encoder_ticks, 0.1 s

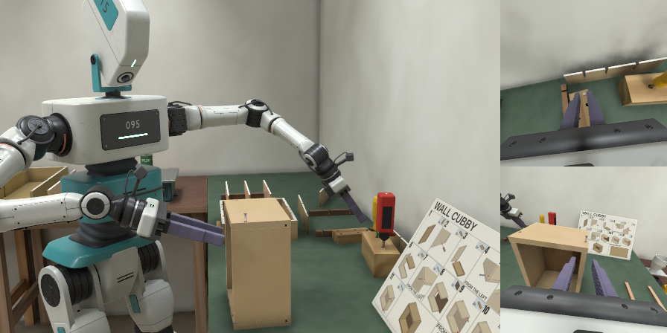R joints 41 59 -50 115 -114 25 1, 565 -123 222, 66 67 -34, 71 -70 0, 40. L joints 96 70 -121 83 -121 48 72, 560 587 82, 44 37 -82, 64 -77 0, 17. Torso joints 387. Base. Camera 1258 -880 577, -61 77 -20, 79 62 -2
2519,2720,1474,3351,756,2334,2059,40,3146,2844,674,2992,671,2598,2862,17,387,0,0,2048

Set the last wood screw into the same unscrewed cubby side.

2519,2720,1474,3351,756,2334,2058,40,3117,2812,676,2931,693,2563,2845,17,387,0,0,2048
